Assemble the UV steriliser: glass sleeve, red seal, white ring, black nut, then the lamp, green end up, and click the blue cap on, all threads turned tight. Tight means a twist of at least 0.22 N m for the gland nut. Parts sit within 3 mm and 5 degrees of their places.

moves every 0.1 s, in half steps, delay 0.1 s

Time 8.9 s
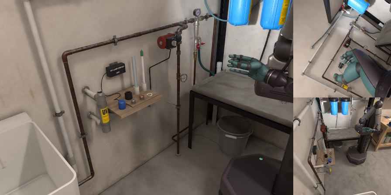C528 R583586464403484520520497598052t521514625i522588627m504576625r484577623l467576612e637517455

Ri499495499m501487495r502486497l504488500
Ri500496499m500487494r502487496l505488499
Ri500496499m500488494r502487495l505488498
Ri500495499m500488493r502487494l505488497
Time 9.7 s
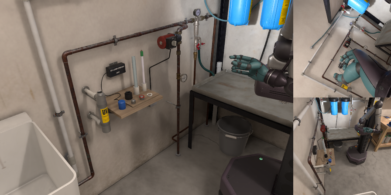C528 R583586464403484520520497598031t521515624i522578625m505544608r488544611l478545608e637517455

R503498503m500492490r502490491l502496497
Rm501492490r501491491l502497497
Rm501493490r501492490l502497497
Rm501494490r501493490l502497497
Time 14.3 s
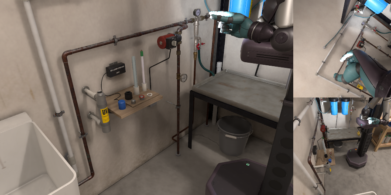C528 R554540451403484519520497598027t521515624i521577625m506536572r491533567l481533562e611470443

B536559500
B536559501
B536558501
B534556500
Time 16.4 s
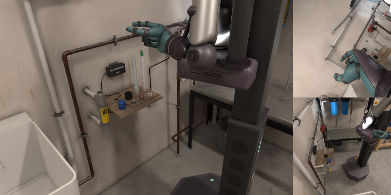C528 R489540423403484519520497598027t521515624i521577625m506536572r491533567l481533562e543470415

R467550564440528499500
R458566581422538501500
R457574591409548506500
R457576593407554509500
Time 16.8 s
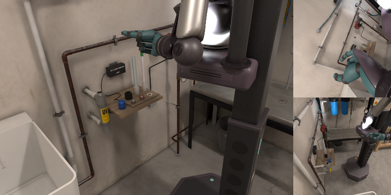C528 R484548433407493536533526590027t521515624i521577625m506536572r491533567l481533562e539468420

R459576591406556513500
R460574588409558517500
R463572590413560522500
R465568589414560526500
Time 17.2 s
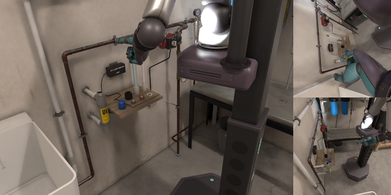C528 R477563450425515564554570546027t521515624i521577625m506536572r491533567l481533562e535464433

R467566589415562530500
R468564588418562535500
R471564590421562540500
R475562589427564545500
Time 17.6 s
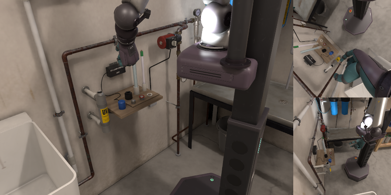C528 R472576466447541575545588484027t521515624i521577625m506536572r491533567l481533562e534461446

R477556590431564552500
R481550589438566559500
R487544588446568563500
R492538584450568564500
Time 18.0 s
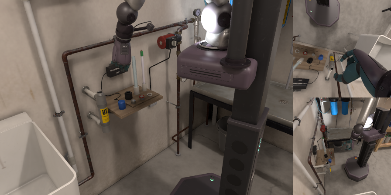C528 R467587482462559571502578437027t521515624i521577625m506536572r491533567l481533562e531461457

R498532581454568565500e473518589
R501528578455568567500e470524596
R504522573457568566500e467532597
R507518568455568567500e462540596
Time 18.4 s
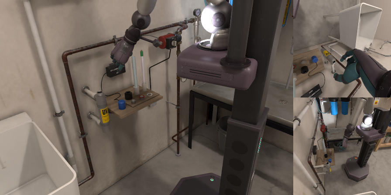C528 R466594497467565568446547430027t521515624i521577625m506536572r491533567l481533562e526463472

R508512566453570567500e463548598
R510510564451570568500
R511506561451570568500
R511502561453570567500
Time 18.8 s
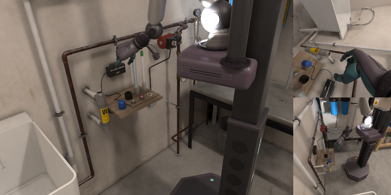C528 R467597509468571562410499455027t521515624i521577625m506536572r491533567l481533562e520471489

R513500561455570567500
R515500560455570569500
R517500560455572569500
R517498560457574568500
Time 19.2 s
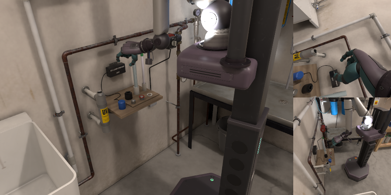C528 R469598520464575555411455503027t521515624i521577625m506536572r491533567l481533562e516483505

R516498556459574568500e505578577
R517498553461576567500e512576573
R517498553463578565500e521570569
R517496553462578563500
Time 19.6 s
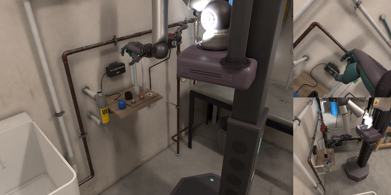C528 R471597530457573554449432552027t521515624i521577625m506536572r491533567l481533562e517497520

R517496551462580561500
R518496549464582561500
R518496547463584559500e518518522
R519494545463584557500e512494505
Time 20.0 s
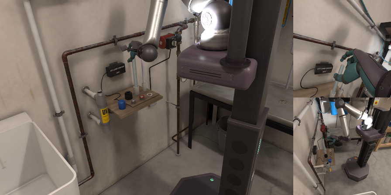C528 R474597540458569558509439579027t521515624i521577625m506536572r491533567l481533562e522507530

R517490541460584555500e522488507
R517488537462584553500e543500522
R518488532462578547500e550510529
R517490529467566539500e550510527
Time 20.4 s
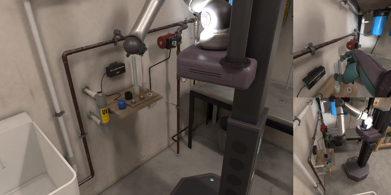C528 R477595548465570562565471570027t521515624i521577625m506536572r491533567l481533562e527507532

R513490519476548527500e538508521
R509494512484532518500e524506513
R505496505492518508500e512504507
R505498503
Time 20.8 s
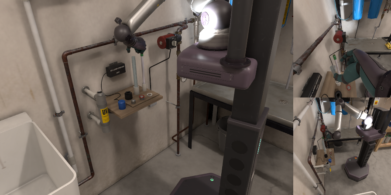C528 R479594552472574561589496546027t521515624i521577625m506536572r491533567l481533562e534508536

hold
R502500500500500500500
hold
hold
R502498500
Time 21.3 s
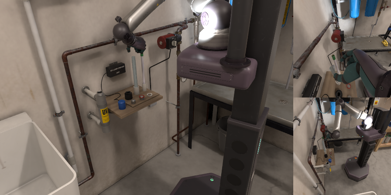C528 R480594552473575561590498543027t521515624i521577625m506536572r491533567l481533562e535508536

hold
R503496497
hold
R503498497
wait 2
R500514510
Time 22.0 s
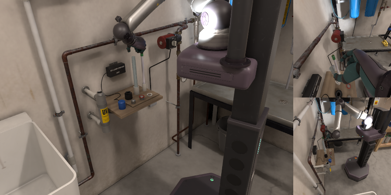C528 R480594552473575561590498543027t521515624i521577625m506536572r491533567l481533562e535508536

R498528525
R495544538
R495550545
R493548539
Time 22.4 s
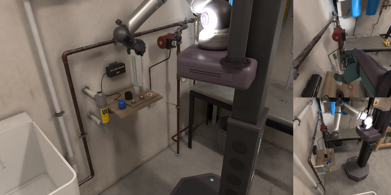C528 R479599557473575561590498543027t521515624i521577625m506536572r491533567l481533562e534511537

R494540533
R494530524
R495522520
R495516514
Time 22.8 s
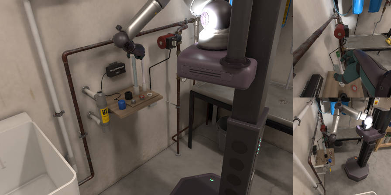C528 R478607563473575561590498543027t521515624i521577625m506536572r491533567l481533562e533516539

R496512509
R500508506
R501504504
hold
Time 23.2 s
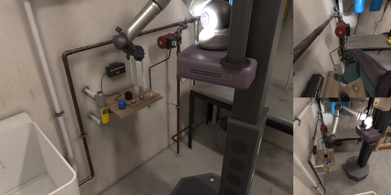C528 R477609564473575561590498543027t521515624i521577625m506536572r491533567l481533562e532518539

hold
hold
Rt500514500i501493501
Rt500517500
Ri500493501
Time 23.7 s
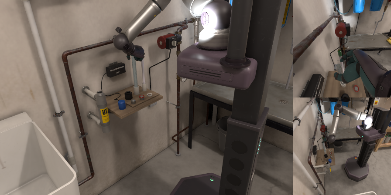C528 R477609565473575561590498543018t521521625i522574626m506536572r491533567l481533562e532518539

Ri499491499
Ri499490499
hold
Ri500491499
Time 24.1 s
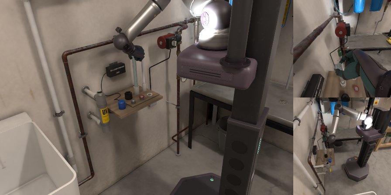C528 R477609565473575561590498543005t521530625i521565626m506536572r491533567l481533562e532518539

Rt499504500i500489498
Rt499506499i500488497
Rt499510498i500488496
R501500498498500500500t499514497i499492497
